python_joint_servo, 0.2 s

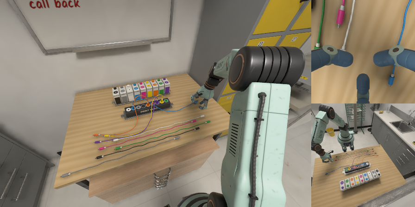R joints 32 31 87 14 58 -26, 475 -257 101, 5 13 -99, 97 -23 2, 30, tips 0 -23 132, 20 12 133, -20 11 133. Torso joints 291. Base. Camera 49 184 647, 68 -23 -70, -32 -95 0
arm.servo_j([0.558, 0.548, 1.524, 0.243, 1.009, -0.462])
arm.gripper.move(0.030)
arm.move_thumb(0.000, -0.023, 0.132)
arm.move_index(0.020, 0.012, 0.133)
arm.move_middle(-0.020, 0.011, 0.133)
torso.move(0.291)
base.move(0.000, 0.000, 0.000)

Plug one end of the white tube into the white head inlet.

arm.servo_j([0.573, 0.567, 1.566, 0.128, 0.927, -0.580])
arm.move_thumb(0.000, -0.023, 0.133)
arm.move_index(0.020, 0.012, 0.132)
arm.move_middle(-0.020, 0.012, 0.132)
